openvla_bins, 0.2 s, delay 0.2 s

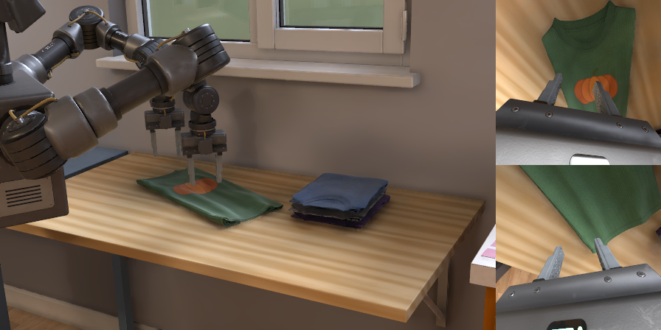R -107 35 1762, 4 95 30, 98 -9 17, 56. L -237 -41 2025, 4 96 29, 98 -9 18, 56. Base. Camera 662, -4 -95 -30

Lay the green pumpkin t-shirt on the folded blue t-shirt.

122 126 137 128 145 134 131 140 128 126 129 146 134 131 128 128 128
